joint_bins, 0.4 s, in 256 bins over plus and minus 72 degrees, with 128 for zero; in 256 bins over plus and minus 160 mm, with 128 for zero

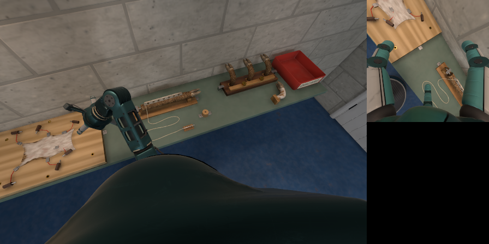R joints -15 21 107 51 -102 79, 525 240 253, 50 35 -79, 58 -82 0, 148, tips 0 -84 153, 73 42 153, -73 42 153. Torso joints 794. Base. Head -15 61. Camera 94 -17 851, 47 -12 -87, -25 -97 0

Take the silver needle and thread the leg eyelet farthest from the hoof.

126 127 128 124 132 137 227 128 138 128 120 123 128 136 123 128 128 128 128 128 128 128
